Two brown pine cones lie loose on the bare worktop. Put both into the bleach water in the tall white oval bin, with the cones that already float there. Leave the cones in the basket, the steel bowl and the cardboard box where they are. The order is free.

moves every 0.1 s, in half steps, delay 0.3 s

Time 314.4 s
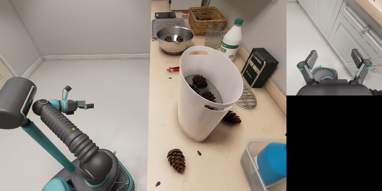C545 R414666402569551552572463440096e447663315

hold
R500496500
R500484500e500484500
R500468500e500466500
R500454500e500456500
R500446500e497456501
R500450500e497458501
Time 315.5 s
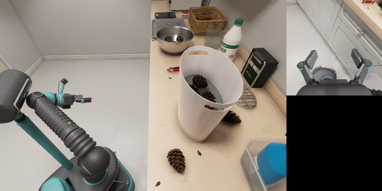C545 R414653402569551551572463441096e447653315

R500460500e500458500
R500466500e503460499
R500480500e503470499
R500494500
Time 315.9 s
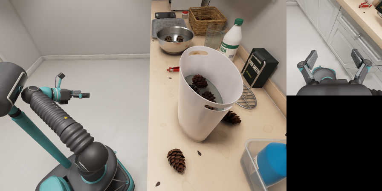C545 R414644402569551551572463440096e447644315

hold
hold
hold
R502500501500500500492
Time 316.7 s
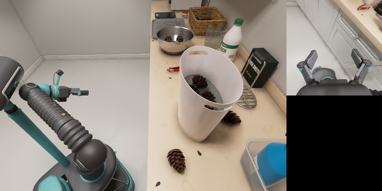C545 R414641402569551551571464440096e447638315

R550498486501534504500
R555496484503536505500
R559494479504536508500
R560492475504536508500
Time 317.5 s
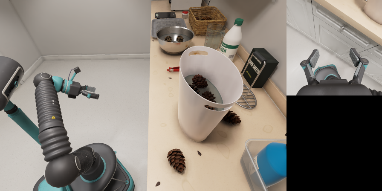C545 R434640396580557520542470414088e426636301

R556488463506532506500
R556486461507532504500
R555486459507532504500
R553486458507532504500
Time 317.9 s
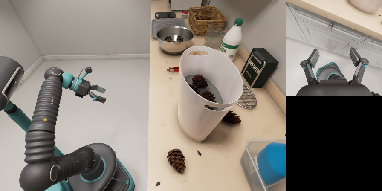C545 R446638389579561502521475405088e407636297

R554486456507530504500
R554486456508530502500
R555486452508532502500
R557486451508532502500
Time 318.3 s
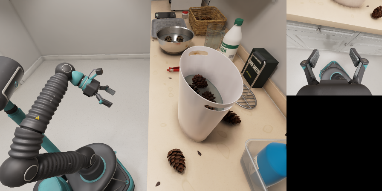C545 R458635380575565487499481402088e389634301

R558486449508532502500
R559486447508532502500
R560486443510532503500
R563486440510532501500
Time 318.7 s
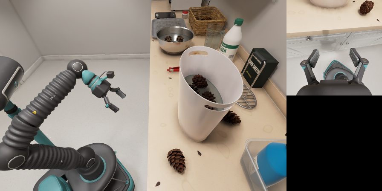C545 R470632370569568474477487404088e375632313

R566486437510532501500
R567486433512534502500
R568486429512534502500
R570488425512532502500
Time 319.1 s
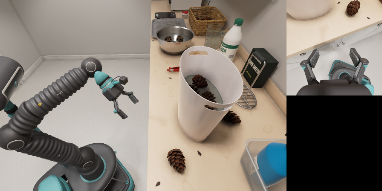C545 R482629358560572464456493411088e372628330

R570490424513532500500
R569492421513532500500
R567492420513530498500
R567492420513530498500
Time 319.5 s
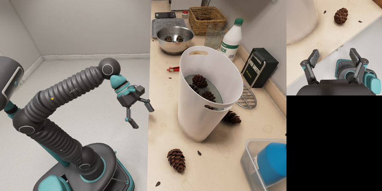C545 R497627342549577459436500423088e381623344

R559494424513526498500
R552498435511522499500
R536496453507516498500
R525498472503510497500
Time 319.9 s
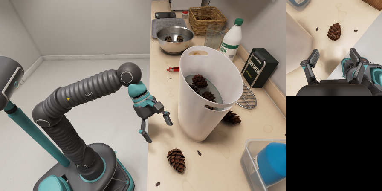C545 R511625325540581457420507440088e398621350

R511498487501506498500
R504500495500502500500
R500500500
hold
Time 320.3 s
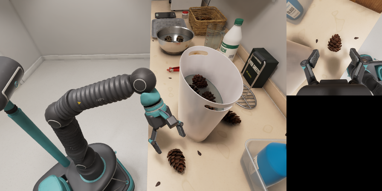C545 R518625316536583457415511449088e412622349

hold
hold
R503510497
R509520492501500498500
R512534487
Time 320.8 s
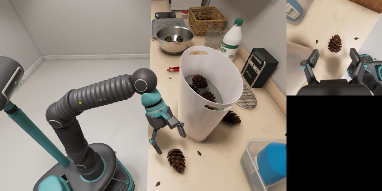C545 R518625316536583457415511449088e412622349

R516542484503500499500
R517548485
R516548484
R513544485
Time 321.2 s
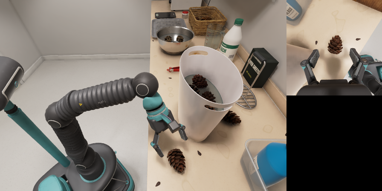C545 R519629315537583458415512449088e411622349

R512536487500500500460
R509526492500500500460
R506516494500500500460
R501508496
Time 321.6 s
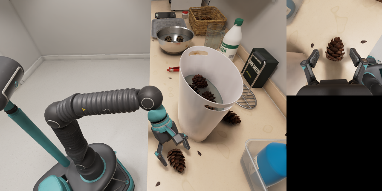C545 R523639311537583458415513449088e411622349

hold
R500498500500500500462
hold
R500500500
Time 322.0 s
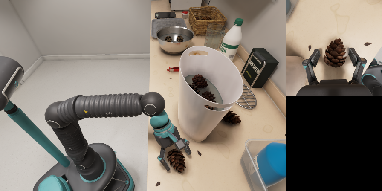C545 R524643310537583458415512449076e411622349

hold
hold
hold
hold
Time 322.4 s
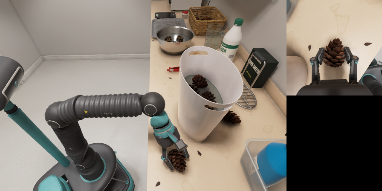C545 R524643310537583458415512449059e411622349

R497484503499498497500
R494466506497496495500
R488440511494492492500
R487422515493488489500
R482404517492486487500
R482400517490486484500
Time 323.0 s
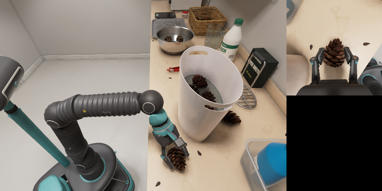C545 R523639310539582458416514448059e410621349

R481398519488484484500
R481396519488484484500
R483396522488484484500
R485398522488484484500
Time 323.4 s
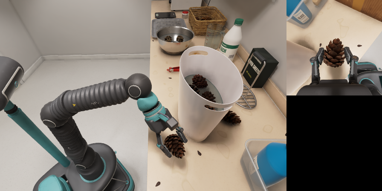C545 R520621314550576457422517440059e406621350

R488398526487484481500
R492398527487484481500
R499400531487482481500
R506402535486480479500
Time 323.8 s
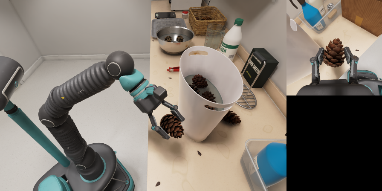C545 R516599318563565458432520429059e405621350

R518408541484480478500
R529416547484480478500
R550432555483478480500
R561446561483476480500
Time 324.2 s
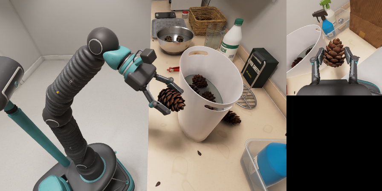C545 R515577325576552462445521419059e409621350

R576472566485478487500
R579494569486478491500
R580520571487480500500
R566534571489482507500
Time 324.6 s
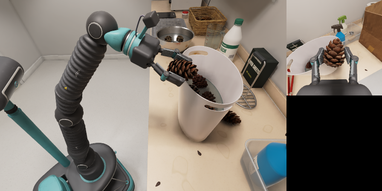C545 R524562336588536469461518410059e421623351

R554550567491484514500
R538556558493484517500
R523552547494488519500
R511546537495492517528
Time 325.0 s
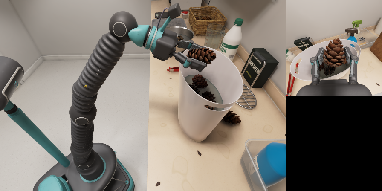C545 R539565351592533479474509404059e433626355

R504534526496494513500
R498518514498496508500
R502510507501498504500
hold
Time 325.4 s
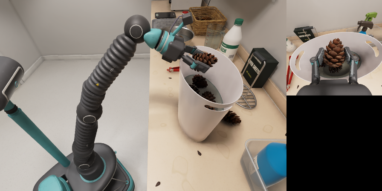C545 R545576361589544485482502402059e437627358

hold
hold
hold
hold
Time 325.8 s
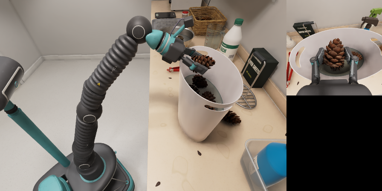C545 R545578363587547486484501401059e437627358

hold
hold
hold
hold
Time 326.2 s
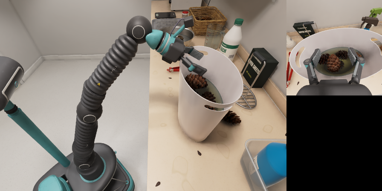C545 R545578363587547486484501401087e437627358

hold
hold
hold
hold
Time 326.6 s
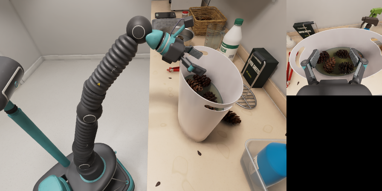C545 R545578363587547486484501401087e437627358

hold
hold
hold
hold
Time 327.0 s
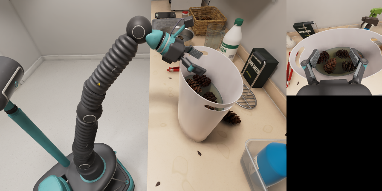C545 R545578363587547486484501401087e437627358

hold
hold
hold
hold
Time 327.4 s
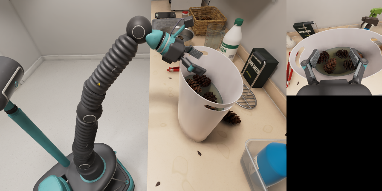C545 R545578363587547486484501401087e437627358

hold
hold
hold
hold
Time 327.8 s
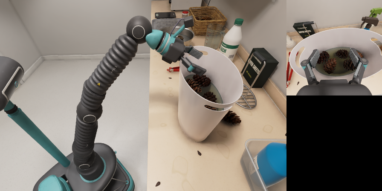C545 R545578363587547486484501401087e437627358

hold
hold
hold
hold
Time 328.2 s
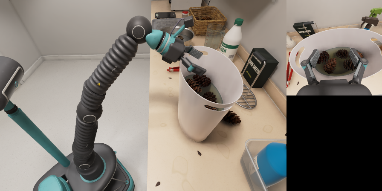C545 R545578363587547486484501401087e437627358

hold
hold
hold
hold
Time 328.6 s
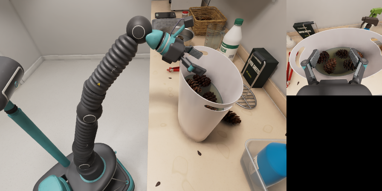C545 R545578363587547486484501401087e437627358

hold
hold
hold
hold
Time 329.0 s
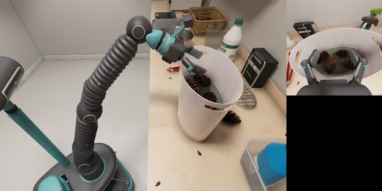C545 R545578363587547486484501401087e437627358

hold
hold
hold
hold
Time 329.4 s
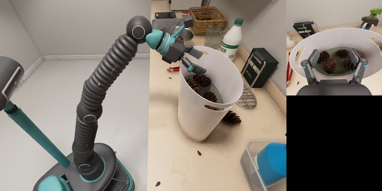C545 R545578363587547486484501401087e437627358

hold
R503492511497500497503
R509484526495498490500
R519476548491498482500
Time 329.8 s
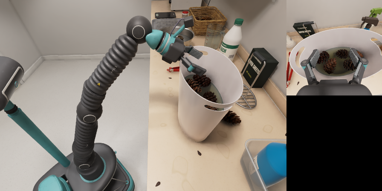C545 R545578363587547486484501401087e437627358

R524466562489498476500
R533468582486498472500
R536468587482498471500
R540476592480498471500
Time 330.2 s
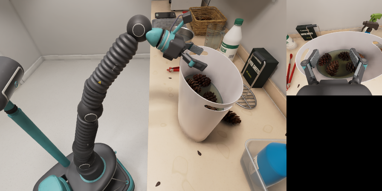C545 R548574370591538485485497401090e438628362

R546486592479498473500
R552496590477500472500
R559506586477500472500
R564516577477500474500
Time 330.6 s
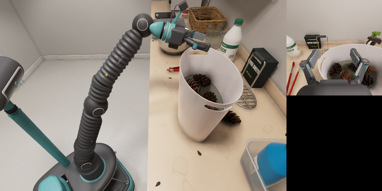C545 R554569386596520482484489402090e441631369

R571526566478502476500
R578540545479506479500
R581554523483512482500
R574566490491518489500
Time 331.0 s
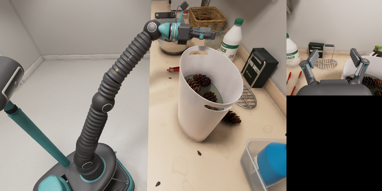C545 R566570404598499481481477405090e448636378

R565576468499524496500
R549574444504528499500
R540576433508528502500
R530574425510528503500
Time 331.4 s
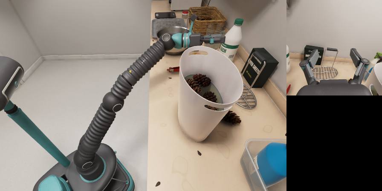C545 R582581409595485474470468410090e457643383

R524576424511530504500
R520578424512530502500
R516576423512528502500
R509574423514528502500
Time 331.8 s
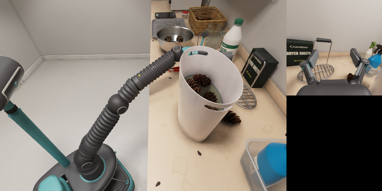C545 R591597396588487455453472416090e462646382

R504572428513528504500
R500566435513526504500
R497554444513522504500
R494538460510516501500
